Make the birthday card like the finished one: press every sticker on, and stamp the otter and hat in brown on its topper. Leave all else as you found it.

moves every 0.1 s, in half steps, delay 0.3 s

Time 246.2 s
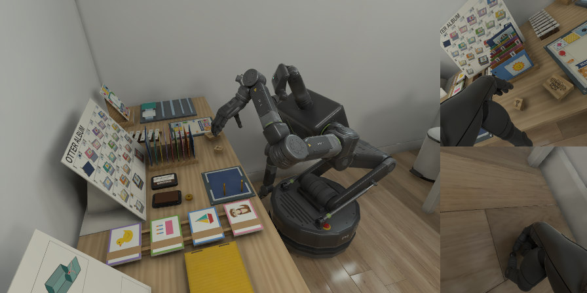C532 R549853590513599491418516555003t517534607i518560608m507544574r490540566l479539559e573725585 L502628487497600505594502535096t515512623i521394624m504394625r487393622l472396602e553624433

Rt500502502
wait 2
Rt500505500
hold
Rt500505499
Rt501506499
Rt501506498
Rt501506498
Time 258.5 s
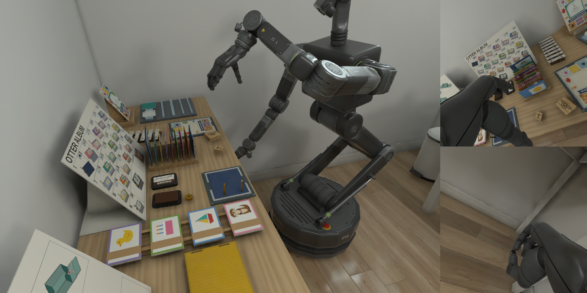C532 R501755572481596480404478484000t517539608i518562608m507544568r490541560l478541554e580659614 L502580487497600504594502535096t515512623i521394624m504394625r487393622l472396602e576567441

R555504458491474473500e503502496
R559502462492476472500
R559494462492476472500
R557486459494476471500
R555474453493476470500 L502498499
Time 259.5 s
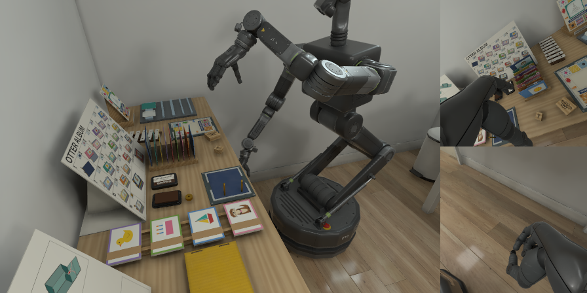C532 R529751548537588469417516446000t517539608i518562608m507544568r490541560l478541554e575656617 L502580487497600504594502535096t515512623i521394624m504394625r487393622l472396602e576567441

R517402442512502501500i501495498r500501499l501500499
R514398454516502510500m500500498r500501498
R516390462520502517500l500500499
R513388482523504522500
R511388494522508525500
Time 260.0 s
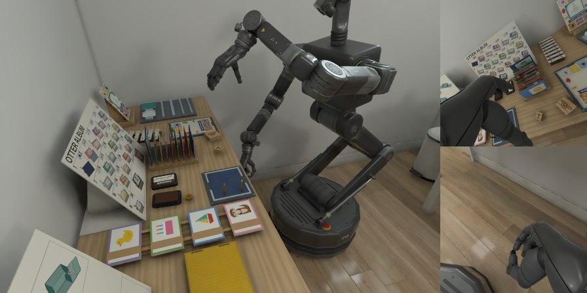C532 R535729533544587477420526446000t517539608i518561608m507544567r490542560l479541554e576656618 L502580487497600504594502535096t515512623i521394624m504394625r487393622l472396602e576567441

R507386505521512527500
R507386514519516528500
R509386522515518528500
R510390528512518528500
R513400534510518524500
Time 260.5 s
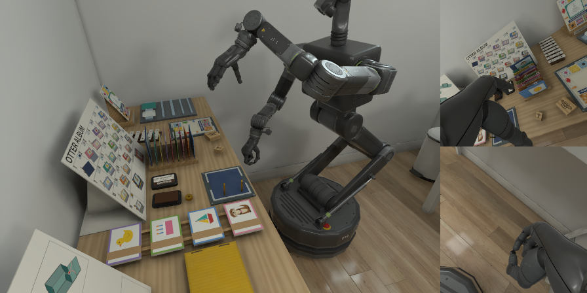C532 R536701531523597491412517456000t517539608i518561608m507544566r490542558l478541553e580657618 L502580487497600504594502535096t515512623i521394624m504394625r487393622l472396602e576567441

R515416533509516518500e496500497
R514438527506510512500
R510460520506506508500
R507482510
R504492503
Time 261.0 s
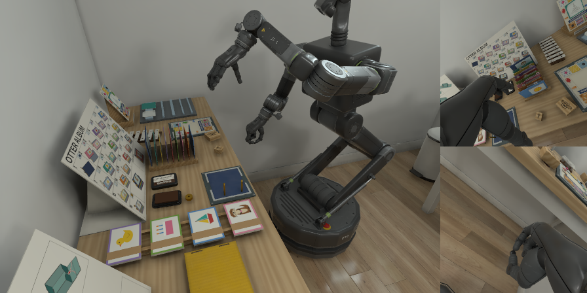C532 R538677539502600498404502472000t517539608i518561608m507544566r490542558l478541553e581658617 L502580487496600504594502535096t515512623i521394624m504394625r487393622l472396602e576567441

hold
hold
hold
R502496499 L504494500
R502486499e517494493 L504482500e497500506
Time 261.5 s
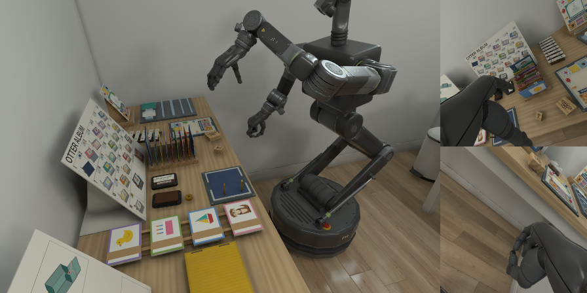C532 R539673541500600500404500474000t517539608i518561608m507544566r490542558l478541553e580658617 L502580487497600504594502535096t515512623i521394624m504394625r487393622l472396602e576567441

R502472499499500503500e530484489 L505468502e498494513
R502458499e535470489 L505456502e499482516
R503450501e529462487 L505450502e502472517
R502442499e527460482 L503440501e503464519
R502444499e521458484 L502444499e503462519
R502450499e520458490 L502452499e505464513
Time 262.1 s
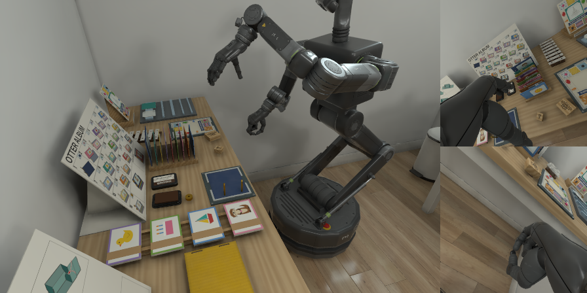C532 R539667540499600500404499473000t517539608i518561608m507544566r490542558l478541553e586653614 L503574487496600504594502535096t515512623i521394624m504394625r487393622l472396602e576563444

R502452499e518458491 L501454497e505464513
R502454499e517456493 L500454500e504464512
R500456500e515456494 L500456500e504464512
R500456500e515456494 L503456501e505464509
R502454499e514456493 L502454499e505462509
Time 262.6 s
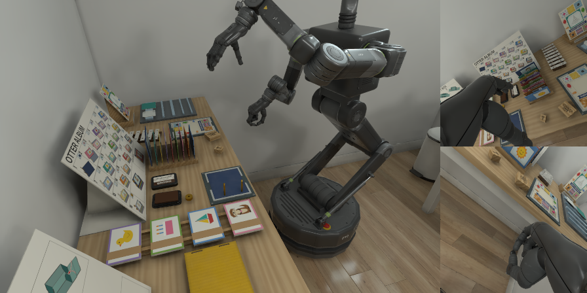C532 R539654540499600500404499473000t517539608i518561608m507544566r490542558l478541553e591642611 L502560487496600504594502535096t515512623i521394624m504394625r487393622l472396602e577553448

R503454501e514456493 L502456499e503464510
R503454501e516458492 L499454498e501464511
R502456499e515458490 L500456500e501466511
R502456499e513458491 L500456500e500466509
R500456500e513460491 L502460499e500470509
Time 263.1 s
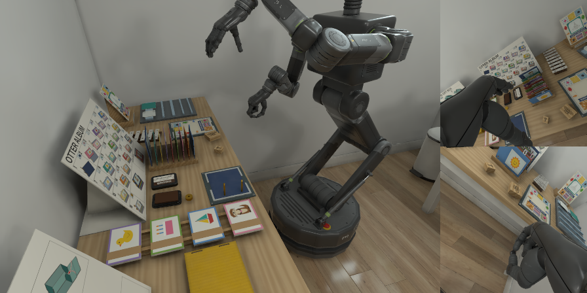C532 R539643541499600500404499473000t517539608i518561608m507544566r490542558l478541553e594631609 L502549487497600504594502535096t515512623i521394624m504394625r487393622l472396602e578544451

R500456500500500500500e517460489 L502458499e498470510
R502460499e521458489 L502460499e498472510
R503468501e525456492 L502468499e497478508
R503480501e522472491 L502482499e496492509
R502492499e515490490 Le496502509
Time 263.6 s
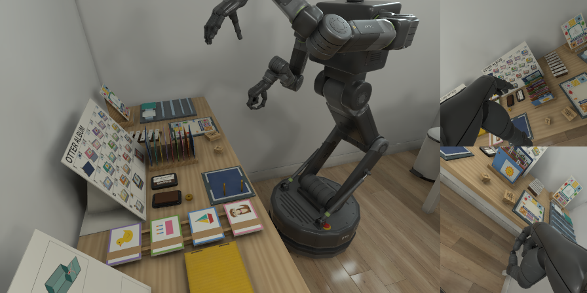C532 R539632540499600500404499473000t517539608i518561608m507544566r490542558l478541553e598621606 L502539487496600504594502535096t515512623i521394624m504394625r487393622l472396602e577536454

Re507502492 L502498499
hold
R503496501500500500500
hold
hold
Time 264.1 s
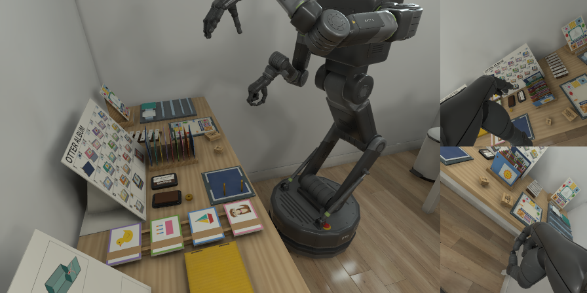C532 R539629540499600500404499473000t517539608i518561608m507544566r490542558l478541553e602617605 L502536487497600504594502535096t515512623i521394624m504394625r487393622l472396602e577535455

B505501496
B515503488
B528506478
R493500495 B540509469
B549511462
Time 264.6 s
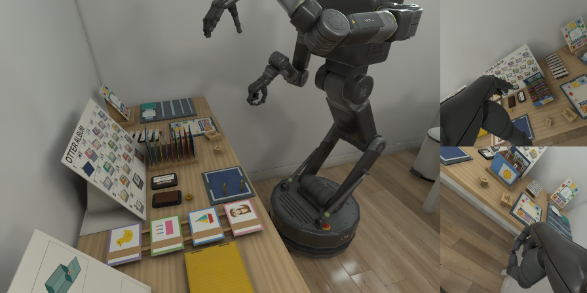C532 R538629541499600500403499475000t517539608i518561608m507544566r490542558l478541553e601617604 L501535488496600504594502534096t515512623i521394624m504394625r487393622l472396602e574535454

B555511457
B557511455
B556511456
B551511460
B544509466
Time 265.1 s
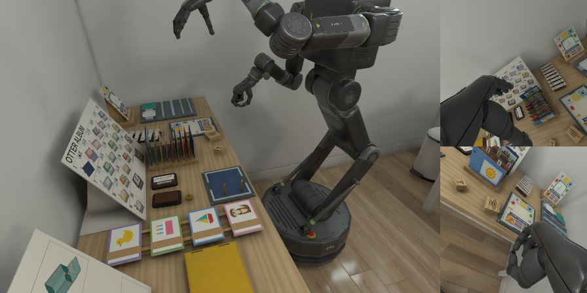C532 R516629539500600500401500489000t517539608i518561608m507544566r490542558l478541553e588617593 L471536491497600505598502520096t515512623i521394624m504394625r487393622l472396602e540535449

B534507473
B521504483
B510503492
B508504494
B516509486
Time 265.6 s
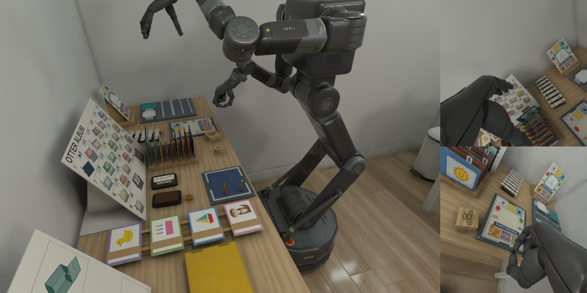C532 R498629540500600500400500500000t517539608i518561608m507544566r490542558l478541553e577617586 L447536498498600505600501509096t515512623i521394624m504394625r487393622l472396602e512535447

B529516475
B541522465
B550526459
B556528455
B556527455
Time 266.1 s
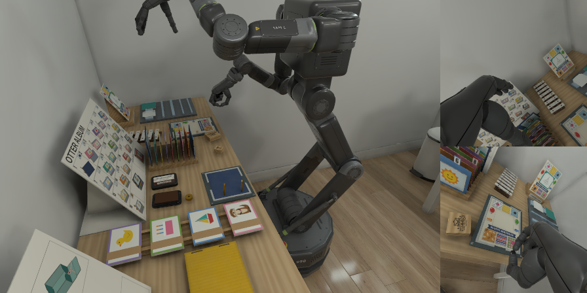C532 R491628539499600500400499507000t517539608i518561608m507544566r490542558l478541553e570618578 L439535501497600505600503502096t515512623i521394624m504394625r487393622l472396602e497535445

B552525456
B545523461
B536519469
B524512480
B511506491
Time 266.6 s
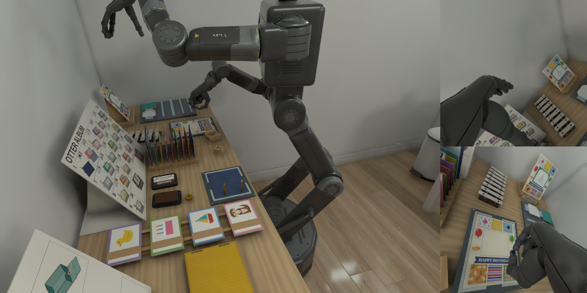C532 R468629537500600500403500523000t517539608i518561608m507544566r490542558l478541553e554617564 L409536507499600506599502486096t515512623i521394624m504394625r487393622l472396602e461535444

hold
hold
hold
hold
hold
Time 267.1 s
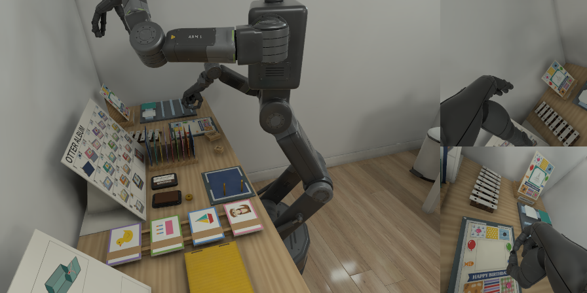C532 R464629537499600500404499526000t517539608i518561608m507544566r490542558l478541553e551617561 L405535510499600506598502482096t515512623i521394624m504394625r487393622l472396602e452535444

hold
hold
hold
hold
hold
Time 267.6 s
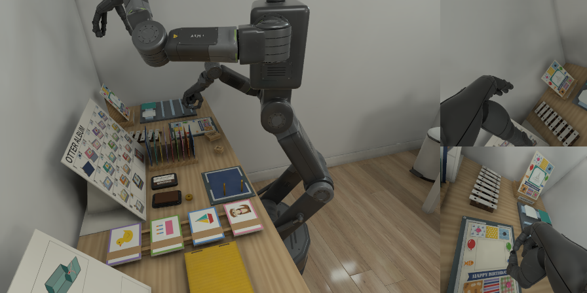C532 R463629537500600500403500526000t517539608i518561608m507544566r490542558l478541553e550617560 L404536510499600506598502483096t515512623i521394624m504394625r487393622l472396602e452535444

R511508494e509498513
R521520489e524496517
R537536481e546494510
R550546474500502500500
R558552472
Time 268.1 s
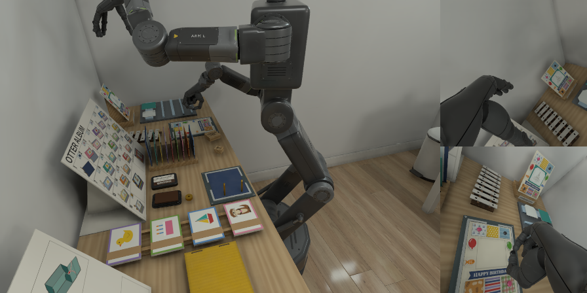C532 R465631536500600500404500526000t517539608i518561608m507544566r490542558l478541553e552617562 L404536510499600506598502483096t515512623i521394624m504394625r487393622l472396602e452535444

R559554471
R548546475
R537536481
R520518490
R507506496
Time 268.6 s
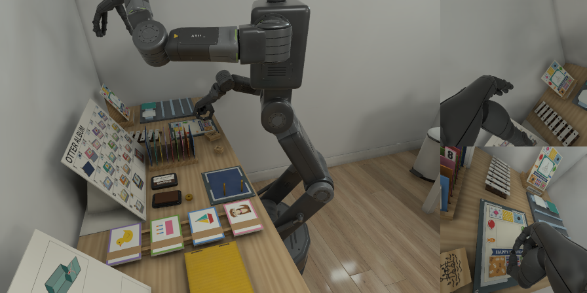C532 R478643530500600500404500527000t517539608i518561608m507544566r490542558l478541553e568614562 L404536510499600506598502483096t515512623i521394624m504394625r487393622l472396602e452535444

hold
hold
hold
R500512500
R500524500499500498500
R500526500
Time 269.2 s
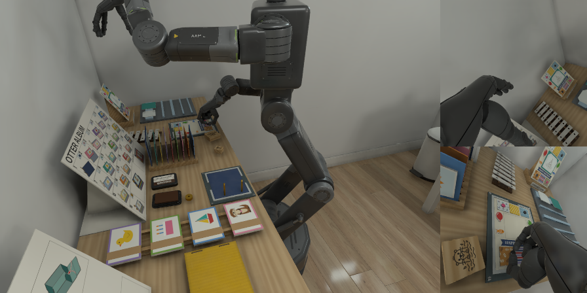C532 R480646529500600500404500527000t517539608i518561608m507544566r490542558l478541553e571614561 L404536510499600506598502483096t515512623i521394624m504394625r487393622l472396602e452535444

R500518500
R502510499
R502504499
hold
hold
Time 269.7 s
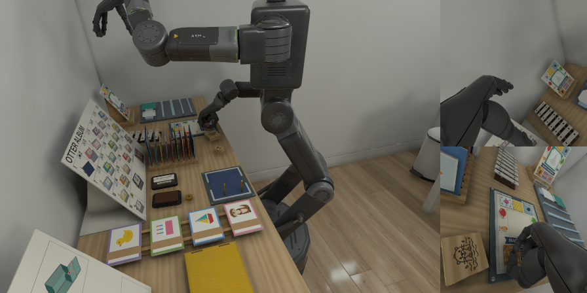C532 R480651529501600500404501527000t517539608i518561608m507544566r490542558l478541553e572613562 L404536510499600506598502483096t515512623i521394624m504394625r487393622l472396602e452535444

Rt501502499i500498499
Rt500500501i500499500
Rt500499500i500501500
Rt500498500i500502500
Rt500497500i500503500
